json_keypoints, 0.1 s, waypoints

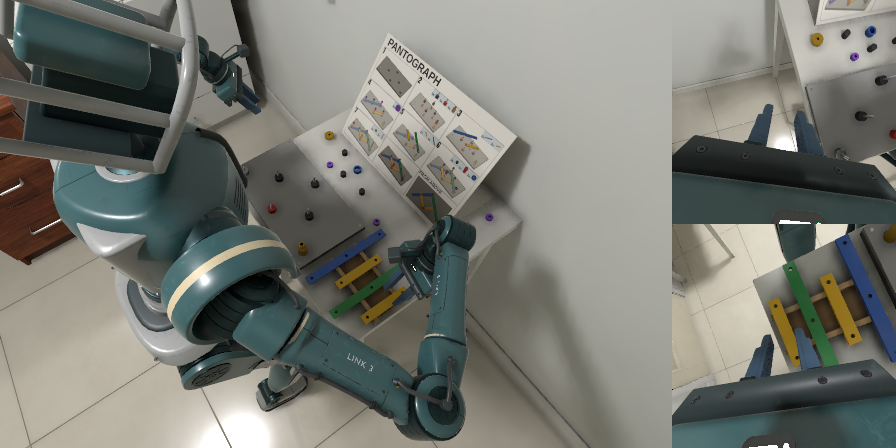R 320 -272 73, -49 10 -87, 20 98 0, 31. L 342 360 112, 45 -23 -86, -45 -89 0, 31. Base. Camera 59 -480 928, 26 43 -87, 82 -57 -4
{"right": {"points": [379.1, -283.8, 177.2, 315.4, -296.5, 73.1, 325.3, -246.8, 73.3]}, "left": {"points": [288.2, 387.9, 215.9, 330.5, 337.7, 112.3, 353.7, 383.1, 112.3]}, "base": [0.0, 0.0, 0.000]}

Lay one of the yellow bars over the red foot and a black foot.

{"right": {"points": [379.9, -270.9, 175.2, 318.9, -293.0, 71.1, 321.3, -242.4, 71.3]}, "left": {"points": [289.0, 394.6, 216.9, 333.1, 345.9, 113.3, 354.6, 392.1, 113.3]}, "base": [-0.5, 0.1, 0.000]}
